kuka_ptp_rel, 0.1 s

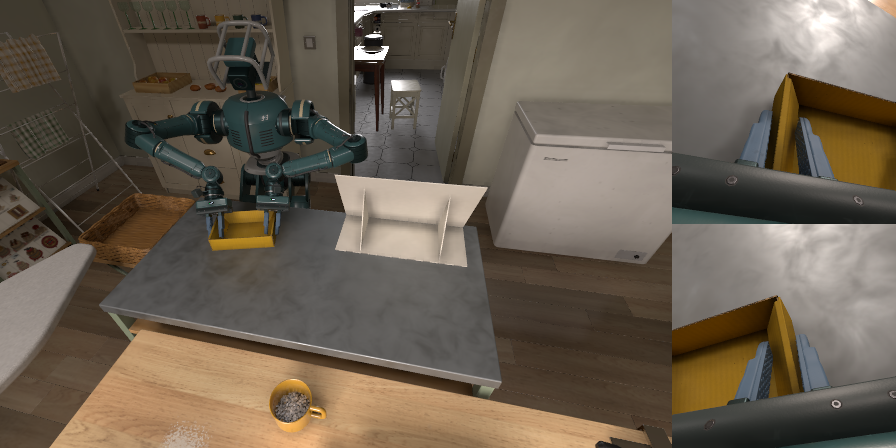R joints 106 22 -118 106 -133 57 -79, 557 -34 873, 71 14 -69, 10 -99 -10, 26. L joints 90 46 -99 120 -143 73 -86, 532 157 874, 73 0 -68, 10 -99 11, 26. Torso joints 289. Base. Camera 1360 479 1595, -77 -9 -63, -9 100 -4

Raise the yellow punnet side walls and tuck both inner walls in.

R: PTP_REL {A1 0.19, A2 -0.29, A3 -0.55, A4 0.00, A5 -0.44, A6 0.61, A7 -0.46}
R: GRIP(9.3)
L: PTP_REL {A1 0.21, A2 -0.02, A3 -0.47, A4 0.10, A5 -0.39, A6 0.69, A7 -0.69}
L: GRIP(9.0)
